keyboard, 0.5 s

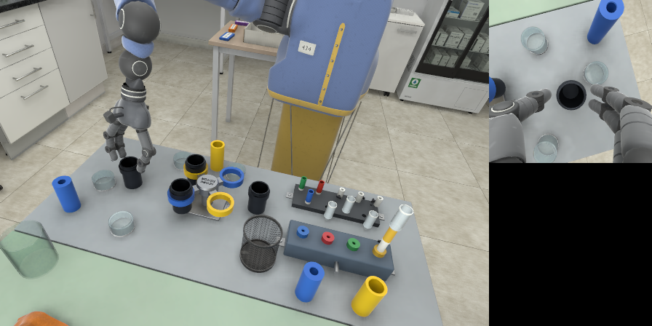R -276 562 653, -14 97 -22, -84 0 54, 69, tips 0 -46 176, 15 45 178, -15 45 178. Base. Camera 1549, 6 64 76, 100 -9 0

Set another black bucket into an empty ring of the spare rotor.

> f13 x20 thumb 0 8 0 index 0 -9 0 middle 0 -8 0
